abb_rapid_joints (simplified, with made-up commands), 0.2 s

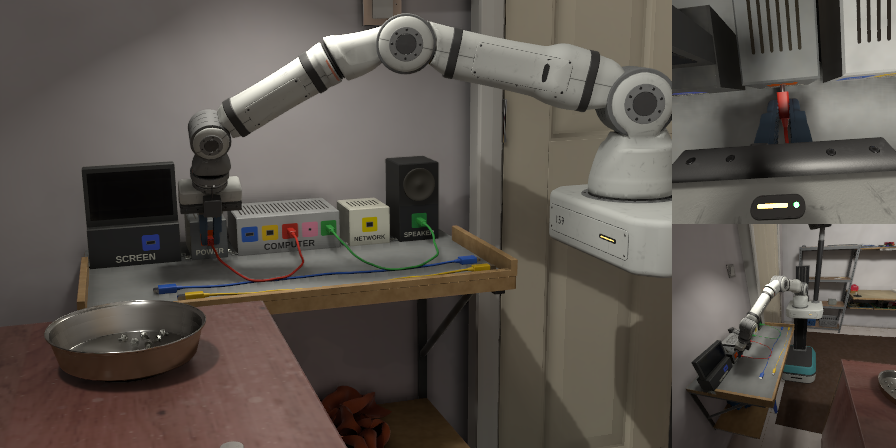R joints 17 69 50 -28 57 88, 760 -312 50, 0 -40 -92, -100 1 0, 11. Torso joints 544. Base. Camera 921 1328 442, -23 -95 -22, -97 25 -3
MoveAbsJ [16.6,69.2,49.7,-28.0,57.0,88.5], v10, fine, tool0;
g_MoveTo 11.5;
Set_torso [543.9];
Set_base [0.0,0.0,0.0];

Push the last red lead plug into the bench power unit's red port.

MoveAbsJ [17.4,70.0,48.1,-28.6,57.3,87.7], v50, fine, tool0;
g_MoveTo 0.5;
Set_base [-0.2,0.0,0.0];
